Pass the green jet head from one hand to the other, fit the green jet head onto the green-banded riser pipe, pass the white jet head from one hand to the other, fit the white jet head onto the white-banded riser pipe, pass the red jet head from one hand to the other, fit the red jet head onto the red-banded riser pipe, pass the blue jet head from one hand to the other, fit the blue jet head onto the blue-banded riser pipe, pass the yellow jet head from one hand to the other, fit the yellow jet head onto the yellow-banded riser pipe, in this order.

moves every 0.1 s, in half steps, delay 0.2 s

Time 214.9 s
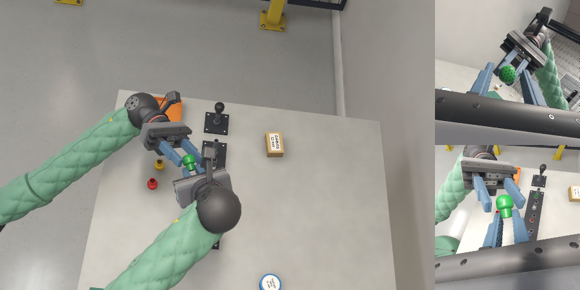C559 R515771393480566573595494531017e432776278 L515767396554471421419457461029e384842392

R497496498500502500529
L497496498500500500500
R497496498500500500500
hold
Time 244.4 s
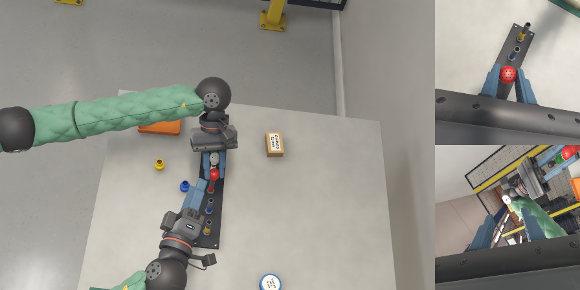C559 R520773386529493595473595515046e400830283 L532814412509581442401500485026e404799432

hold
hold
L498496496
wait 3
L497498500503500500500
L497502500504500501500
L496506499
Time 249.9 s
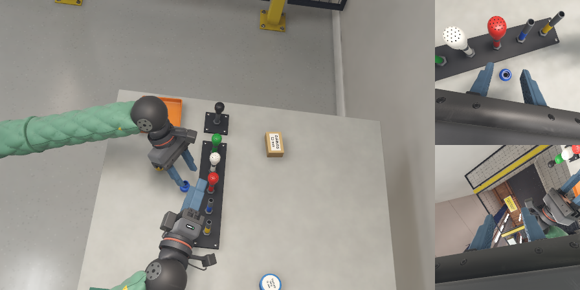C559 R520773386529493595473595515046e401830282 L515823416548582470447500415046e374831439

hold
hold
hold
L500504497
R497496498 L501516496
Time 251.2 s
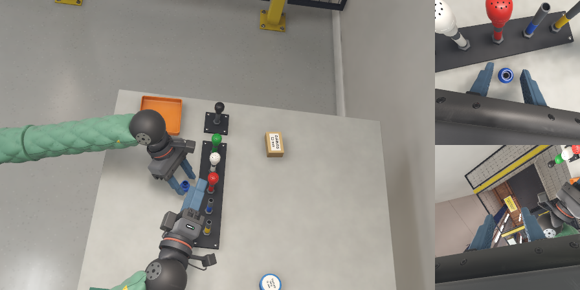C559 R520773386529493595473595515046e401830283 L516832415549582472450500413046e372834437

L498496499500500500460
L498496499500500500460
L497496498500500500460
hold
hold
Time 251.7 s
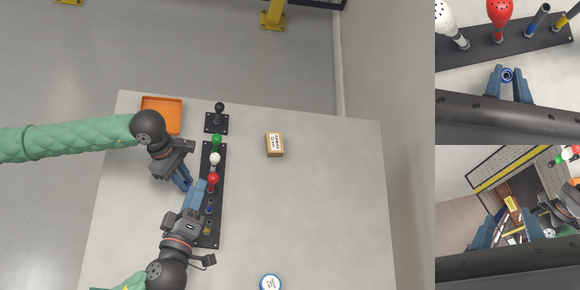C559 R520773386529493595473595515046e401830283 L516832415549582471450500413017e372834437

L498490499
L498482499
L499466494495500496500e514494488
L497452490489502494500e515498484
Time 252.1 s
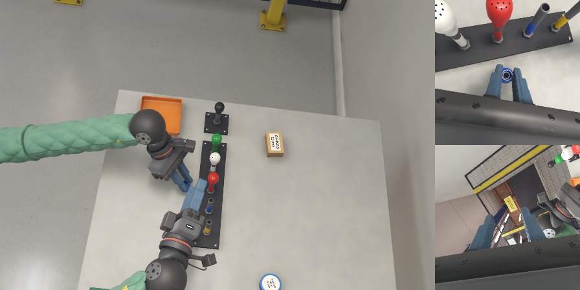C559 R520773386529493595473595515046e401830283 L516831415549582471450500413017e372834437

L499444484482504491500
L500438480473504486500
L500438477467506484500
L498438476465506483500
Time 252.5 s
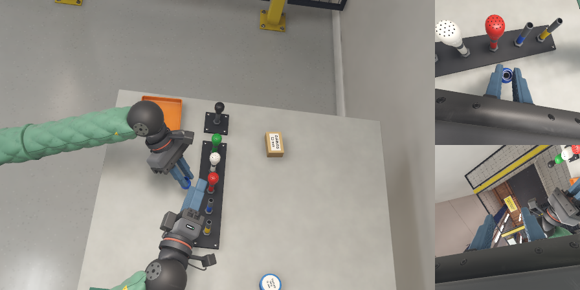C559 R520773386529493595473595515046e401830283 L516821412553575461448492415017e373835435

L498440476466506481500e509514462
L498438476465506483500e512514456
L498436476465508483500e513512457
L498436476465506483500e515508461
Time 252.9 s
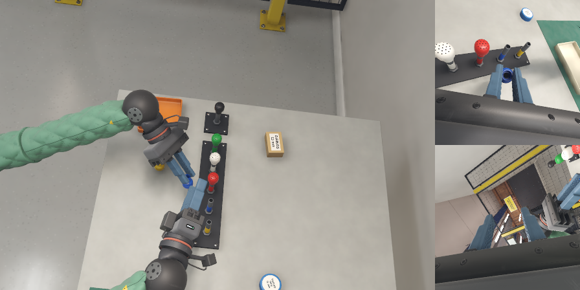C559 R520773386529493595473595515046e401830283 L516809408559556442443478421017e373838429

L497438478465506483500e516510457
L498436480466506481500e517508455
L497436478466506481500e518506451
L496434479465506483500e519504449
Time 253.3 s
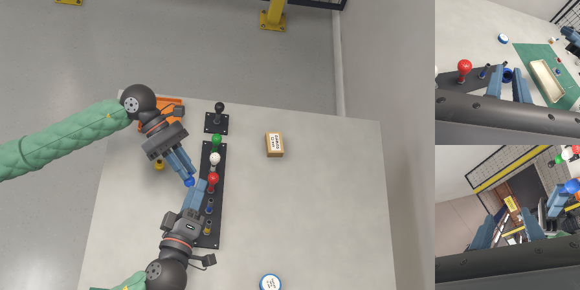C559 R520773386529493595473595515046e401830283 L516797404561533428436468430017e375841421

L496436479465506483500e521502448
L496436482465506483500e523502444
L496436482464506482500
L495436481465508483500
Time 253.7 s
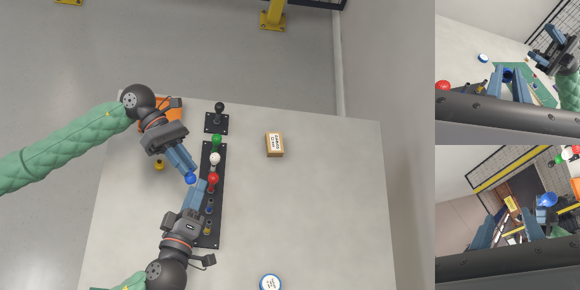C559 R520773386529493595473595515046e401830283 L516785400561507421429460442017e378843410

L495438481465508483500
L495438484468506483500
L495452486473504486500e523492447
L496462489480502490500e520490458
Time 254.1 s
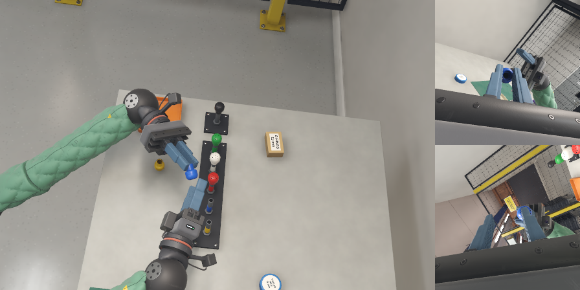C559 R520773386529493595473595515046e401830283 L516773397556481419421456456017e381843400

L496478492489502494500e516492477
hold
hold
hold
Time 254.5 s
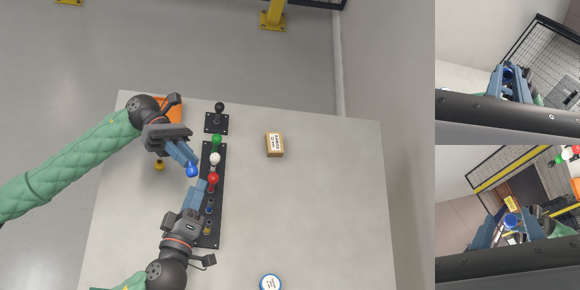C559 R520773386529493595473595515046e401830283 L515768396553471421419456461017e383843394

hold
R495494506501502498500
R492492517501504498500e497494523
R487488530500504500500e497492530
R483486535
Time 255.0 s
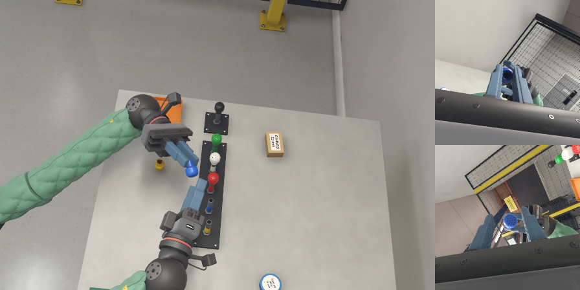C559 R519772387530493595474595516046e400831284 L515768396553471421419456461017e383842394

R485488532500502500500
R492492517
R495494506
hold
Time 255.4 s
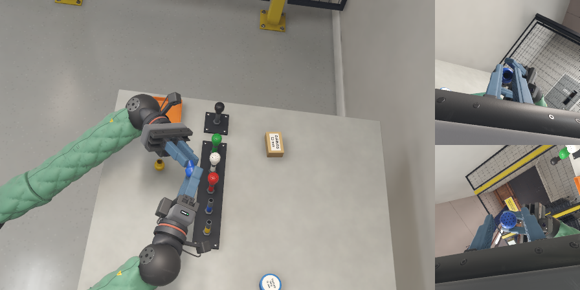C559 R517771393532493595474595516046e399830288 L515768396553471421419456461017e383842394

hold
R497496498500500500460
R497496498500500500460
R497496498500500500460
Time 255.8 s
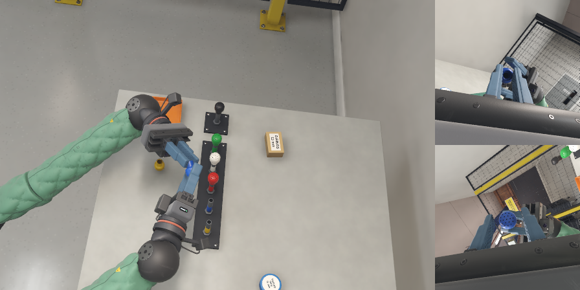C559 R517771394532493595474595516046e399830288 L515768396553471421419456461017e383842394

hold
L498496499500500500529
hold
hold
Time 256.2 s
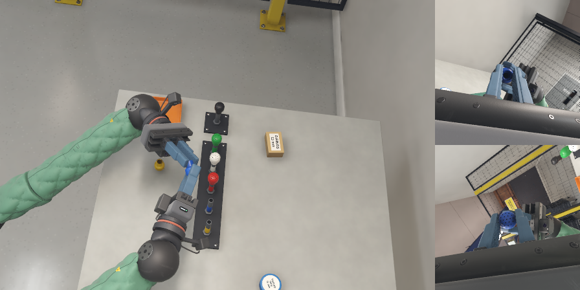C559 R517771394532493595474595516026e399830288 L515768396553471421419457461017e383842394

hold
R498496496 L497494498
R500498490 L494492505
R504500482 L491490518
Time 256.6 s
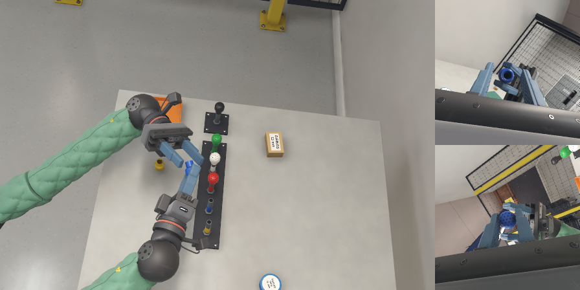C559 R517771394532493595474595516026e399830288 L515768396553471421419456461046e383842394

R506506476498496493500 L489484537
R507512478493492487500 L489476553
R505516486488488480500 L494466566e521472542
R504516498484486475500 L500460571e528464542
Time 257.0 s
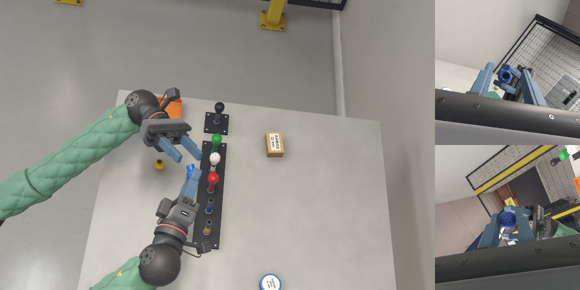C559 R518772391530493595476596514026e400830285 L514766401553471421419456461046e383841399

R504518505481484472500 L504456569e531458545
R504520505479484471500 L508456562
R502518507479482471500 L506466545
R501520506479482468500 L502476527
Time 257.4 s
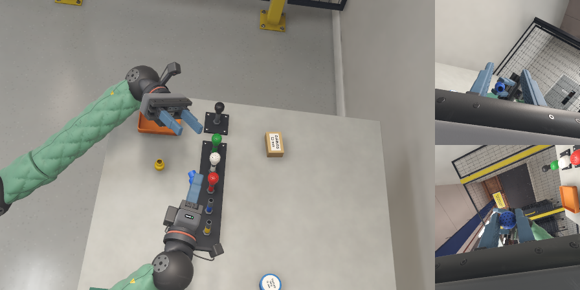C559 R520777391520501598493600501026e406824282 L515759416553471421419457461046e388834408

R501516506479482468500 L501488511
R504520505479484471500
R504520505479484471500
R504520505481482470500
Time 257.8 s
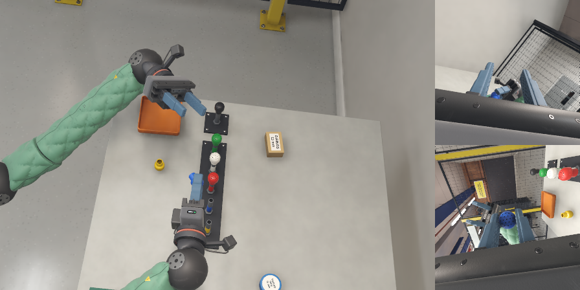C559 R521781393509512599515598487026e412817280 L516756421553471421419456461046e389832411

R504518505481482470500
R505518506479482471500 L497496498
R505522504479484471500e525448520
R505520504479484468500
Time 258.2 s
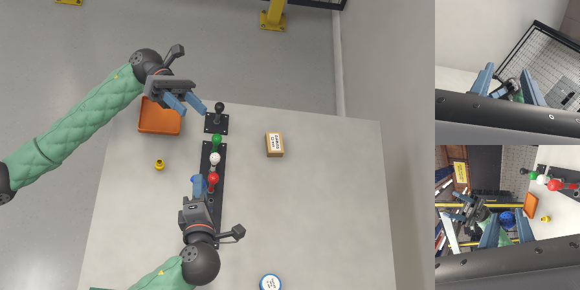C559 R522786395500524597537590477026e417809280 L516756421553471421419456461046e389832411

R504520505481484470500
R505518504479484471500
R505522504479482471500
R508520503479482468500
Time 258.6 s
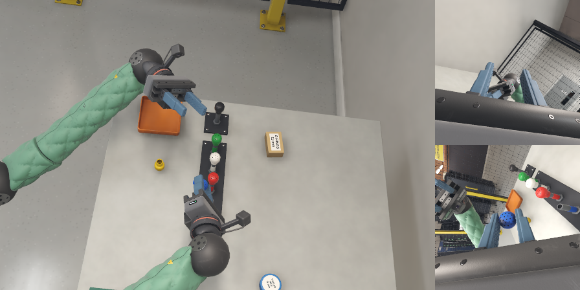C559 R523791396496538592558576471026e421802281 L516756421553471421419456461046e389832411

R508520503481484470500
R508520503481484470500
R506520502478482470500
R506518502479484471500
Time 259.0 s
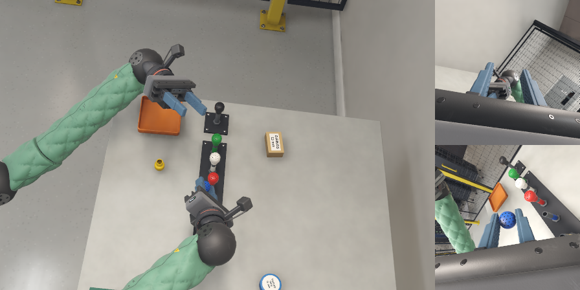C559 R525797398495552585576557470026e424794282 L516756421553471421419456461046e389832411

R506518502481484470500
R508518503481484470500
R509518502479482471500
R509518502479484471500
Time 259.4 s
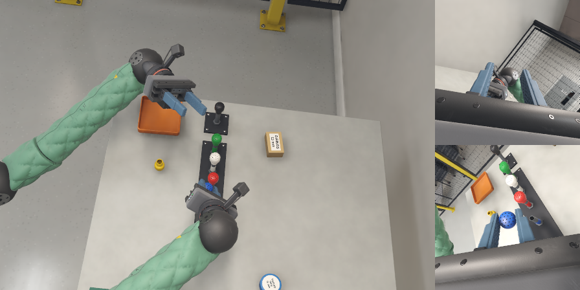C559 R527802399497565576590535473026e426788284 L516756421553471421419456461046e389832411

R509520502481484470500
R509518502482484471500
R506522502484486478500
R502528501488490483500
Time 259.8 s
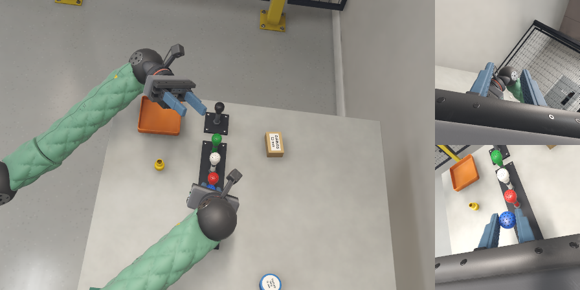C559 R530806400503575566597512481026e428783286 L516756421553471421419456461046e389832411

R498526499493496489500
R498518496
R498508496
R497500498
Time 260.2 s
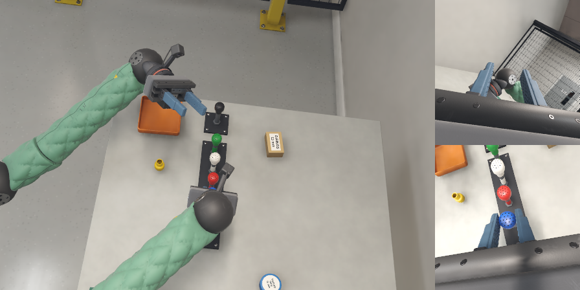C559 R531812400508579561599501487026e427783287 L516756421553471421419456461046e389832411

hold
hold
hold
hold
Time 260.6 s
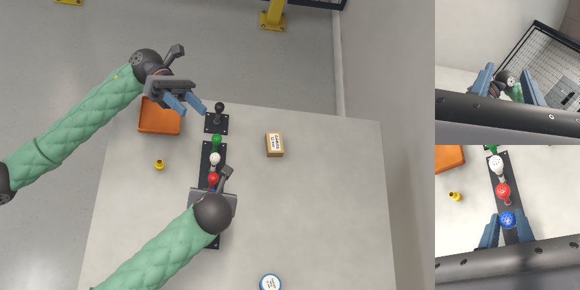C559 R531813400508579561599501486026e427783287 L516756421553471421419456461046e389832411

hold
R496494495e495488532
hold
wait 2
R498498496501498498500
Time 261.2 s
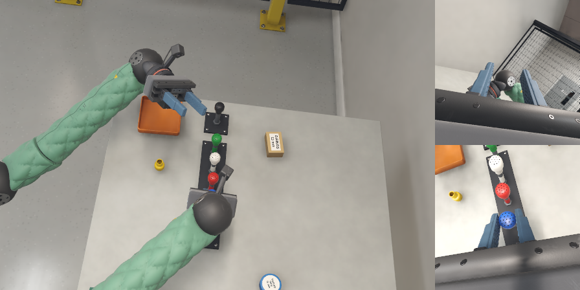C559 R531813400508579561599501486026e427784288 L516756421553471421419456461046e389832411

R500502497
R500506497500500497500
R497506498
R497510498
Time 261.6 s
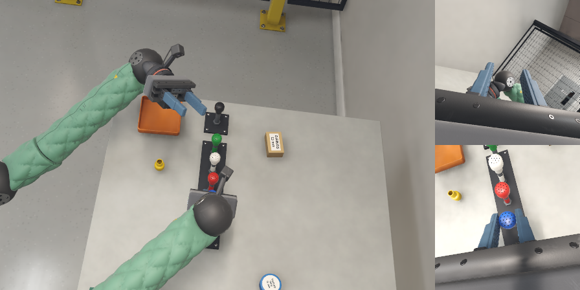C559 R531815400508579561599500487026e427784288 L516756421553471421419456461046e389832411

R497510498501500498500
R497516498
R497520498
R497522498
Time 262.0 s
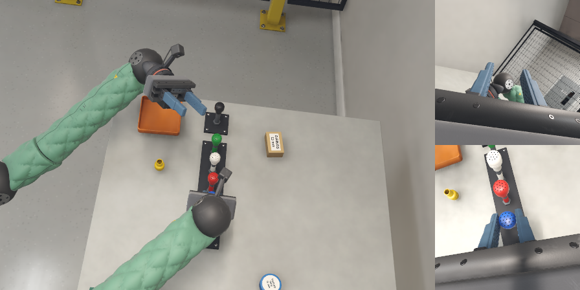C559 R531817400509578561599499487026e426786288 L516755421553471421419456461046e389832411

R497520498 L498496499
R497520498
hold
R497508498
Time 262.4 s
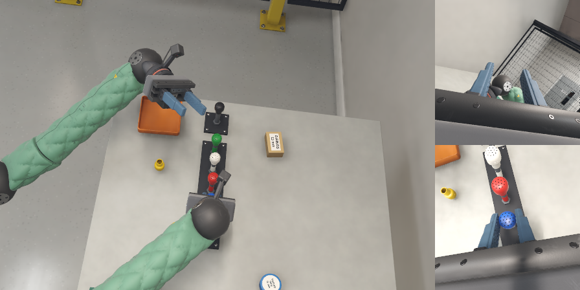C559 R531819400509578562599499487026e426787288 L516755421553471421419456461046e389832411

R497502498
R497498498
R497494498
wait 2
R497500498
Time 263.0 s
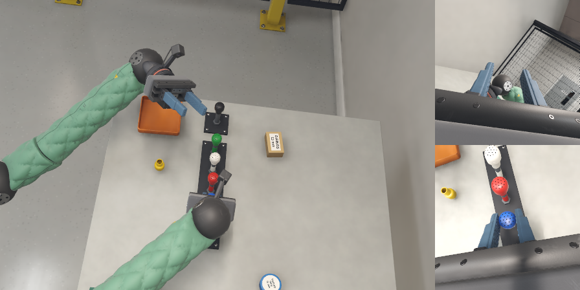C559 R531819400509579561599499487026e426786288 L516756422553471421419456461046e389832411

R495506496
hold
R497508498500500500519
hold
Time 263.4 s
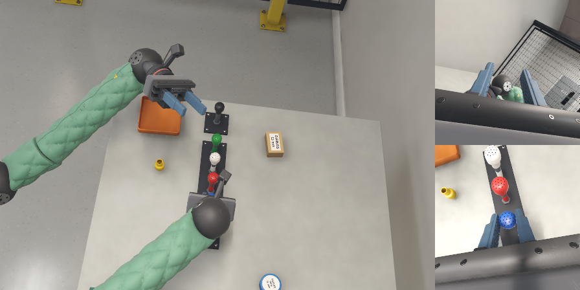C559 R531819400509578562599498487026e426787288 L516755421553471421419457461046e389832411

hold
hold
R495492496
R493482492
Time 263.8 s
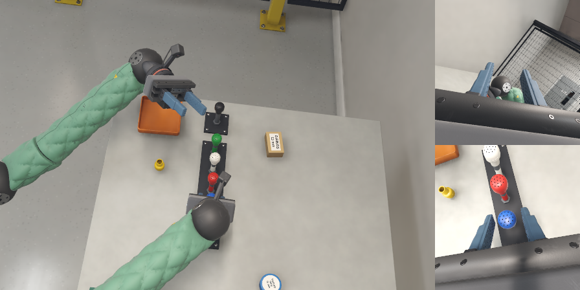C559 R531821400509578561599499487045e426787288 L516756422553471421419456461046e389832411

R495470491
R492454491
R485444496500502500500
R470444512500504500500
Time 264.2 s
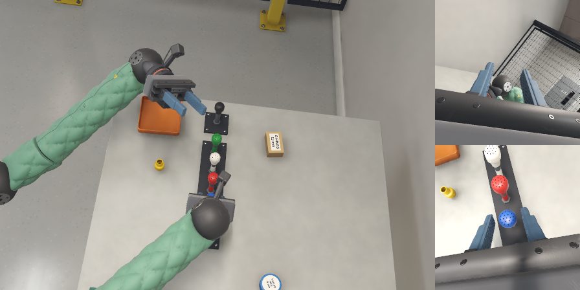C559 R531817400509579561599499487045e426786286 L516755421553471421419456461046e389832411

R454450533500506500500
R437464552499508502500e490508533
R431478563499510502500
R426500569502510501500
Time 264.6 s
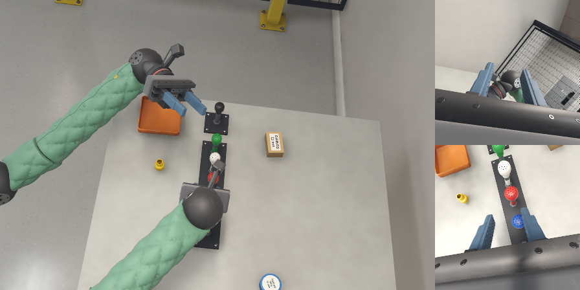C559 R524807404511579561599499484045e426787285 L516755421553471421419456461046e389832411

R431518566500510500500
R433542560500508500500
R435554558500508500500
R444560550500508500500
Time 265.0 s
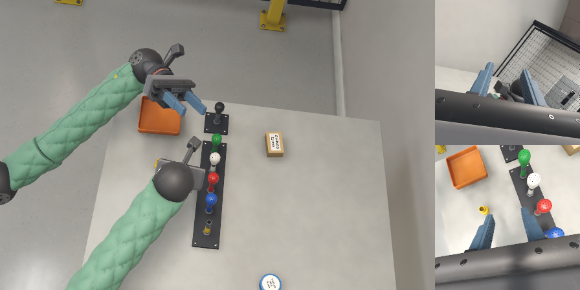C559 R510809418515579559597499476045e423794289 L516755421553471421419456461046e389832411

R445556548500508500500
R460540535500506500500e475522539
R473526522
R487510507
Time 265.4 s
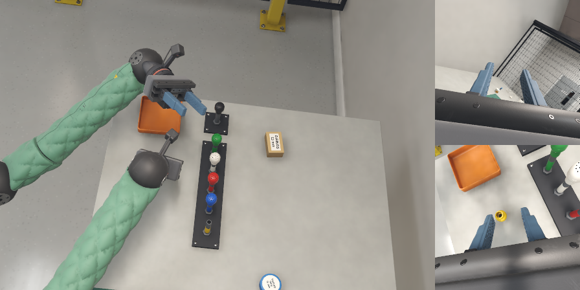C559 R499822428518579558596499471045e418801294 L516755422553471421419456461046e389832411

hold
R497496498
hold
hold
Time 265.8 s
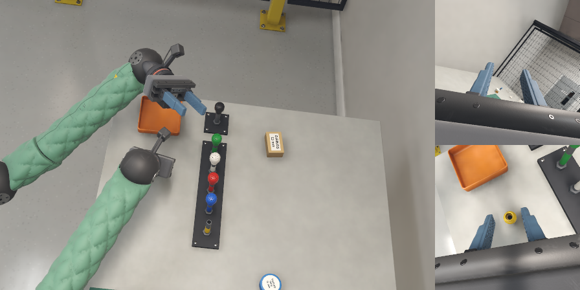C559 R497825430519579558596499470045e417803295 L516756421553471421419456461046e389832411

hold
R499504502500502500500
R499514504
R499526507502502501500
R502532507
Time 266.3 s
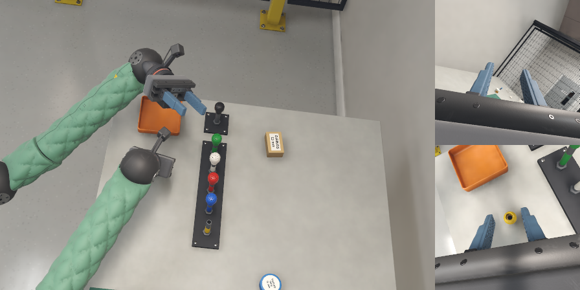C559 R497825431519579558595499470045e416803296 L516755421553471421419456461046e389832411

R501526506
R500514503500500500500
R498504499
hold
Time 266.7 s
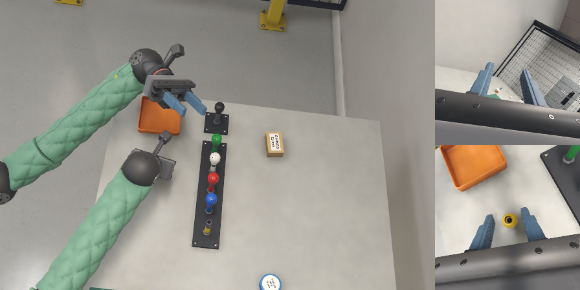C559 R497832433519579558595500469045e415804297 L516756421553471421419456461046e389832411

hold
R497494498500500500460
R497496498500500500460
R498496499500500500460
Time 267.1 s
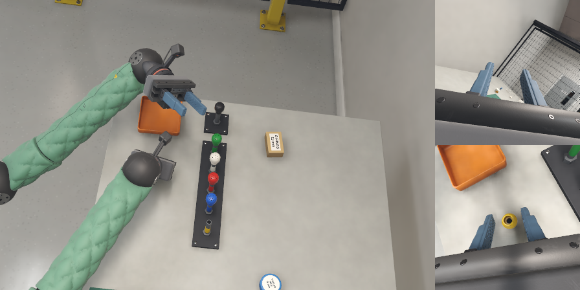C559 R497832433518579558595500469045e415804298 L516755421553471421419456461046e389832411

R500496497500500500473
hold
hold
R497490498
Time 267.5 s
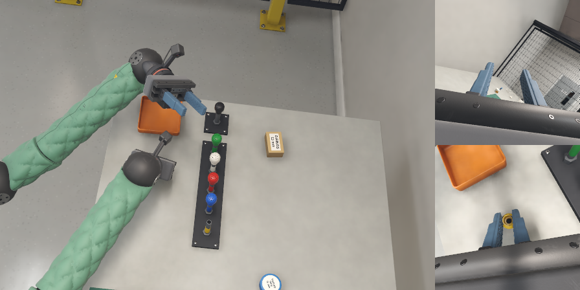C559 R498832433518579558595500469017e415804298 L516756421553471421419456461046e389832411

R497480498
R499466494505502504500
R501454488510506510500
R504452482514510518500
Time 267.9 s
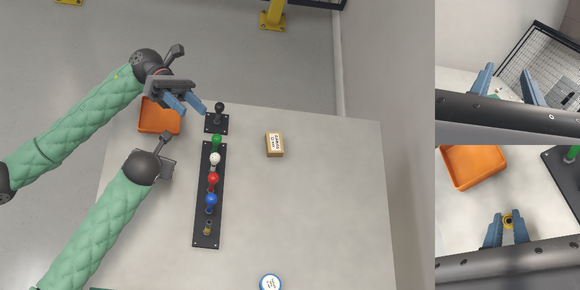C559 R498829433518579559595502469017e415803297 L516756421553471421419456461046e389832411

R504454478519514525500
R507458475523514528500e493512502
R506458472525516530500e490516503
R508456473525516530500
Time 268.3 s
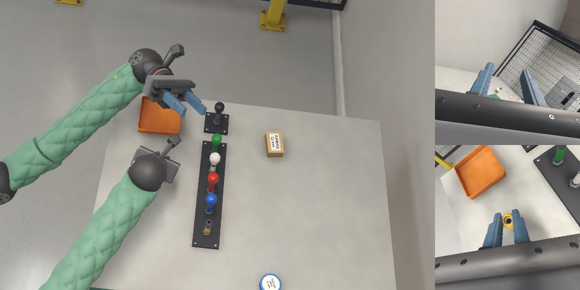C559 R499821429511574567590521462017e416805294 L516755421553471421419456461046e389832411

R508456473525516530500
R508456473525516530500
R509456472525516530500
R509458472525516530500
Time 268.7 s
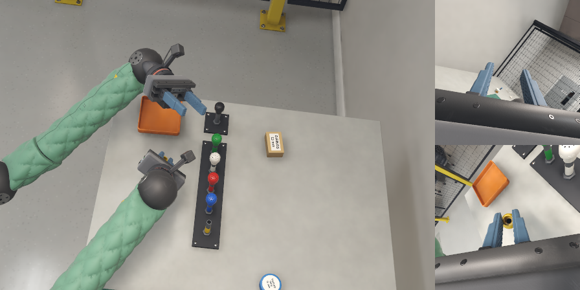C559 R501812424505563578578546458017e414809291 L516756421553471421419456461046e389832411

R511458473523516528500
R511456473523516528500
R509454472525516530500
R511456470525516530500
